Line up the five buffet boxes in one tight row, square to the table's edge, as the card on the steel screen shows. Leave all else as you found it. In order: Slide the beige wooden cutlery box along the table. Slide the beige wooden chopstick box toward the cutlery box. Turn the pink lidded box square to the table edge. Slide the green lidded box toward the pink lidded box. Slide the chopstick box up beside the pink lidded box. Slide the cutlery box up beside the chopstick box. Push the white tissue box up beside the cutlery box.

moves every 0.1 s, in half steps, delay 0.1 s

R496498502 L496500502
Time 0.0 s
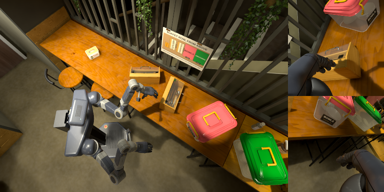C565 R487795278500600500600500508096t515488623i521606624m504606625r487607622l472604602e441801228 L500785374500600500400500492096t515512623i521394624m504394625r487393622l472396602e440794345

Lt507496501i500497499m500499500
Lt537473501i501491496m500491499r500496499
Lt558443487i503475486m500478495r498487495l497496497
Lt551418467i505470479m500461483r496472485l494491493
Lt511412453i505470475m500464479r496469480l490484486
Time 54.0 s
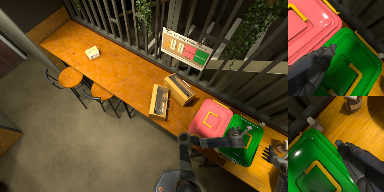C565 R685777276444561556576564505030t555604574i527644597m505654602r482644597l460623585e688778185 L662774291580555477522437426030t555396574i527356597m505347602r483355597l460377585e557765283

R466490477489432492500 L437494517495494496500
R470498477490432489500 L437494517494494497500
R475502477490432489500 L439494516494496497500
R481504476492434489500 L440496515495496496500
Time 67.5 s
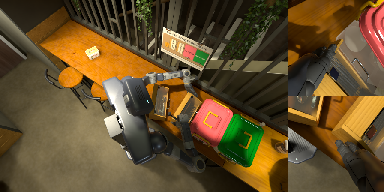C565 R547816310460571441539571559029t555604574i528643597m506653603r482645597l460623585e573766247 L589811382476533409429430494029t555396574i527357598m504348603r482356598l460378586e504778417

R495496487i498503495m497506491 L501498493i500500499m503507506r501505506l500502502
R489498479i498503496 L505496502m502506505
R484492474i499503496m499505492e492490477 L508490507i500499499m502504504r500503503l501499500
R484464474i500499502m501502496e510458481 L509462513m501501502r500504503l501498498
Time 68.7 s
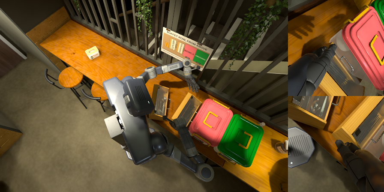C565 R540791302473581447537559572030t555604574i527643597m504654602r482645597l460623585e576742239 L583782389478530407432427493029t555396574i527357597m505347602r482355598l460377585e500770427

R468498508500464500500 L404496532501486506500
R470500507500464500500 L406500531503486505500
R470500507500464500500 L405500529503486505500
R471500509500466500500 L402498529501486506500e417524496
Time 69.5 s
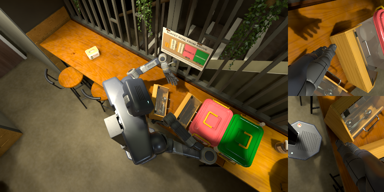C565 R528790306505581441495559581030t555604574i527643597m504654602r482645597l460623585e584741262 L542781403498532405442422475030t555396574i527357597m505346602r482355598l460377585e460781429

R472500515500466500500 L409498529501486506500e401468493
R477500512500472500500 L427498525501490506500e426478487
R483500507500480500500 L448498516502492504500e454490486
R492500502 L473498505
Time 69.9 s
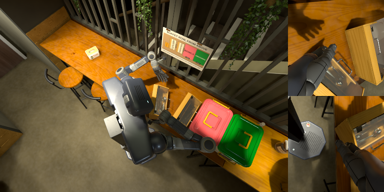C565 R522790310519581444473559576030t555604574i527643597m504654602r482645597l460623585e585740277 L523781411507532406449420469030t555396574i527357597m505346602r482355598l460377585e436775427

hold
hold
hold
hold
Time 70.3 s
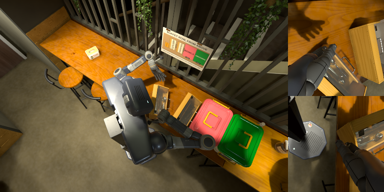C565 R522790311521581445472559576030t555604574i527643597m504654602r482645597l460623585e585740278 L521781411508533406449420468030t555396574i527357597m505346602r482355598l460377585e435775426

hold
R496514500496498497500 L499518498500500504500
R496534502491498496500 L501538497501500506500
R495552507487500496500 L505560497502500508500
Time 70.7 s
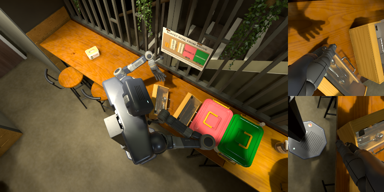C565 R522793311522579443472561574030t555604574i527643597m504654602r482645597l460623585e585741282 L521784411507533406451419468030t555396574i527357597m505346602r482355598l460377585e436776426

R495566512486500494500e495520546 L507576496501500511500
R498576513488500495500e491526539 L505584493500500509500
R498578510494500497500e491532523 L501582488503500505500
R498564505 L498566488
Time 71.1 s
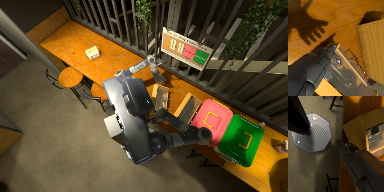C565 R522807314524572435474569567030t555604574i527643597m504654602r482645597l460623585e583747290 L522800411505533406456416468030t555396574i527357597m505346602r482355598l460377585e436782422

R499546503 L495546487
R499524512 L496524479
R502506521500500500500 L496506475
R502500521 L495498478
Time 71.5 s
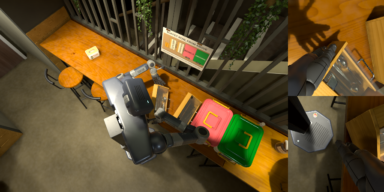C565 R522816315525572435474569567030t555604574i527643597m504654602r482645597l460623585e582750291 L522809408505534406456416467030t555396574i527357597m505346602r482355598l460377585e436785418

R502498517 L496498479e494500497
R501498515 L497498481
R502500512 L498498483498500501500
R502500512r500501498l497503496 L497500486i500501501
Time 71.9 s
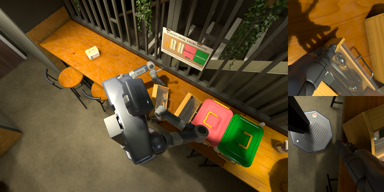C565 R522816319525571434474570567030t555604574i527643597m504654602r483644598l462619589e582751293 L521809405506536407457417465032t555396574i527355595m505344599r482353595l460376584e434786417

Rl497505494 Lr501503504
Rl496506493 Lm500503504r501504504
Rr499502497l496506492 Li499503504m500504504r501504505
Rr499502498l496506492 L500498487i499504504m500505506l500502502
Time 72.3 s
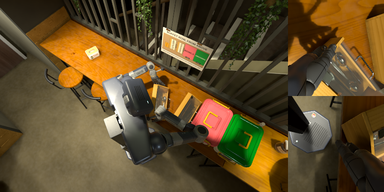C565 R522816319525571435475570567030t555604574i527643597m504654602r483643599l462620589e582751293 L521809405506538408457417464032t555396574i527354594m505344599r482353594l460376583e434786416

Rl495506491 Li499504505m500505506r501505506
Rl496507491 Lm500506506l500503503
Rr499502498 Li500504505m500506507
Rr500500499l496506492 Lm500506507r501506507
R496498509503500501500r501500500l496507491 L503498485491506500500l500502503
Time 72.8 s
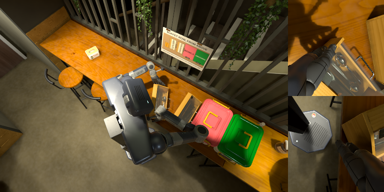C565 R522816319525571434475570567030t555604574i527643597m504654601r482645597l461621588e582751293 L521809405507538408458417463031t555396574i526355595m504345600r482354595l460377584e434785416

R492498511503504501500r501500500 L513498486491512500500i501505505m500507507r502506507l501503503
R490498514503510501500l496508489 L528498488491518500500m501507507r502506507l501502503
R488498520503516501500r499500500l497507491 L543498491491522500500
R484498526503522501500r499501499l497507490 L557498493493528499500m503506507r502505505l501500500
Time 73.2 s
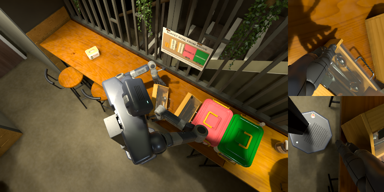C565 R521816320520571433479570568030t555604574i527643597m504654601r483644598l460620588e581752294 L524809406500538407456417466030t555396574i526357597m502347602r482356598l460379587e441783423

R484498533504528500500l497508488e490504523 L570498495492534497500i502504505m503506507l500499498
R486498539504532500500 L580500494492538497500r502504503
R494496539504532498500r498502497l498509487 L588500488493538499500m503505506r502502502l499498498
R506498529504528498500r497502497 L585498476493534499500m504505505r502502502e619466524
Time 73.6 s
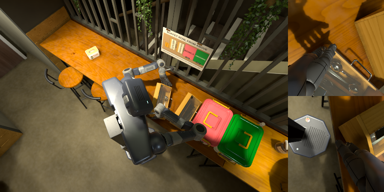C565 R517816324507571430492570570030t555604574i527643597m504654601r484644599l460621588e580753297 L537809408483538409451417475030t555396574i526356597m503347603r482358600l461378586e456778431

R518498513504520500500r497503497 L572496465491526500500r502501501
R523498501504514500500r497502497l496508487 L554498461491518500500i501504504
R524498499504508498500 L536498461491512500500r501502502
R520498499504504498500r498502497 L520498469492510502500i501505505
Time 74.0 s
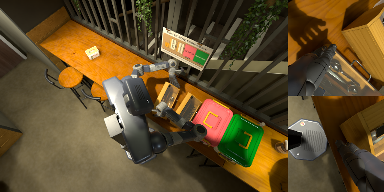C565 R518816327495571430503571571030t555604574i527643597m504654601r482645597l462623585e581754294 L553809406468538413447417484031t555396574i527355596m504346601r483356598l460377585e477772434

Rr500501498l494506488 Li501506506
Rr500501499l494506488 L497498481i500507507m503507508r500503504
Rl494506489
Rr500501500l494506488
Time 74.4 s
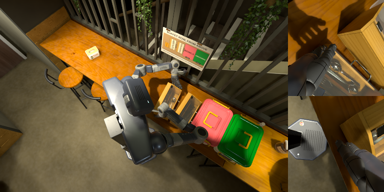C565 R520816326494571430505571571030t555604574i527643597m504654601r481645597l461624584e581754291 L556809404466538414447417484031t555396574i527355595m505346601r483355598l460377585e481771434

R503496510505504497500r501501499l494505489 L501498479492508502500m502508508r500503503
R499496512505510497500l494505489 L513498473492516502500i500507507m502508508r499503503
R497496515504514498500r501500499l495504490 L525496466492522502500i500506507r500502502
R497496515504516498500l495505489 L529496465492522502500
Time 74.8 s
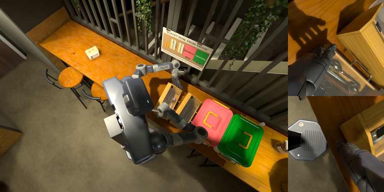C565 R519816326491571430507571570030t555604574i527643597m504654601r482645597l460623586e581755292 L557809404464538415446417486030t555396574i527356596m504346602r483356599l460377585e483771433

R498498514505512497500l496507487 L522496468492518502500
Rr500501500l496508487 L508498476i502507508m503508508r500501501
Rr500500501l495505491
Rl495505492 L493498479490508503500i502508509m504508509
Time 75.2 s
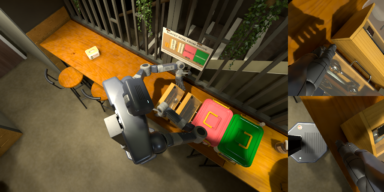C565 R517816328486571431513571570030t555604574i527643597m504654601r482646596l461623583e581756293 L563809402457538418445417490030t555396574i526356596m504346601r482356598l460377585e492768432

hold
Li502508509
R505496502l495505493 L497498481
R497496495 L501498488i502509509
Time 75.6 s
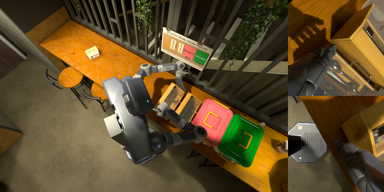C565 R517816328486571431513571570030t555604574i527643597m504654601r482645597l461623583e581756292 L563809402457538418445417490031t555396574i526356596m504346601r482356598l460377585e492768432

R491496487503502496500 L506498495i502508508r501501501
R484496479l496503495 L511496499i502508507r500499499
R483478477l497502498e504488503 L512476505i502505505m502507506
R484444479504500498500l501498504e505472506 L513442511i501504503m501503502e528462501
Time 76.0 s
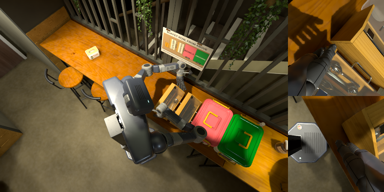C565 R515816326486571431514570570030t555604574i527643597m504654601r482645597l456627578e580757293 L565809403455536418446416493025t555396574i528362602m506351607r483357599l460377585e495767431

R487418484508500498500l504496507e508462503 L509412513495502496500i500498498m500500499e519454510
R490408485512500498500l504496506e511458494 L498398510494500492500i498493494m498493493e504460516
R494416485514500497500l503497504 L475408522492492493500i498493493m497493493
R496436488514500497500 L449434545494480492500i499496495
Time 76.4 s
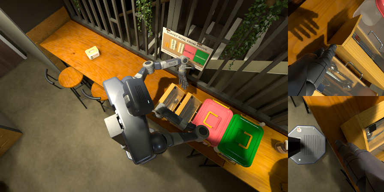C565 R513798322487577437515564575030t555604574i527643597m504654601r482645597l459624583e582747293 L566790406456534417443418497026t555396574i528359600m506351606r482356598l460377585e495758434

R495458491510500497500 L427466563496470493500i500498497m499497497
R497476495e505474493 L417492570498464496500i500497497e391522521
R496488497502500499500e504470491 L417506575499464498500e393520511
Re505476493 L419514574502464499500i500497497
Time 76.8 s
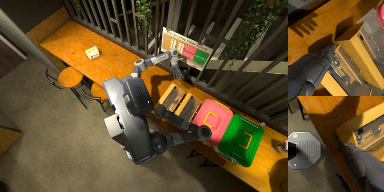C565 R513791321489581442516559579030t555604574i527643597m504654601r482645597l460623585e583743293 L554784418475534409441420487029t555396574i527358599m505347602r482356598l460377585e477762439

Re503484494 L423518572503464501500i500498497
L426516570502464499500
L426518570502464499500
L425518573503462501500i500499498
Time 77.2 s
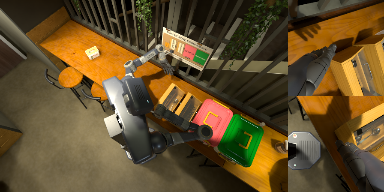C565 R513790321489581443516559579030t555604574i527643597m504654601r482645597l460623585e583739292 L538788435501535406447421470030t555396574i527357598m505346602r482356598l460377585e456766437

L424516576503462501500i500499498
L427516576503464501500i500499498e446504483
L429518576502464499500e451500485
L429516576503464501500
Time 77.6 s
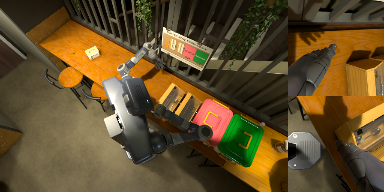C565 R513790321489581442516559579030t555604574i527643597m504654601r482645597l460623585e584739292 L521793454530537412459421453029t555396574i526359600m505346602r482356598l460377585e439769431

L430516577503464501500
L431516579503464501500
L432516578503464501500e478492493
L434516577503464501500e481488499
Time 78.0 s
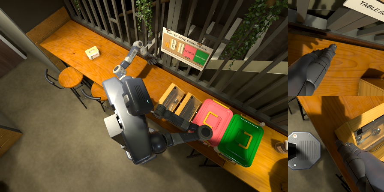C565 R513790321489581443516559579030t555604574i527643597m504654601r482645597l460623585e584739292 L509796470550538422472422444029t555396574i526359600m505346602r482356598l460377585e434770429

L441514569501468502500e489488501
L455510553501476502500
L471504531503484501500
hold
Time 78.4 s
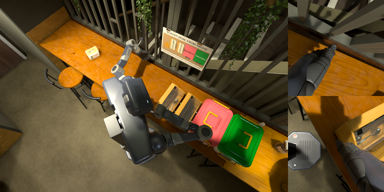C565 R513790321489581443516559579030t555604574i527643597m504654601r482645597l460623585e584740292 L496800488567539437487422438029t555396574i526359600m505346602r482356598l460377585e431767429

L497498499500498500500
hold
L500498496
hold
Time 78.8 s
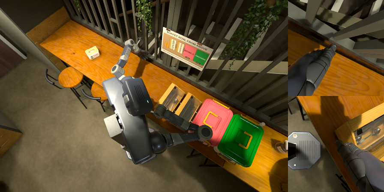C565 R513790321489581443516559579030t555604574i527643597m504654601r482645597l460623585e584740292 L496800488568539438488422438029t555396574i526359600m505346602r482356598l460377585e431767429

hold
B496502500
B488506500
R495498496500500500500 B479510500
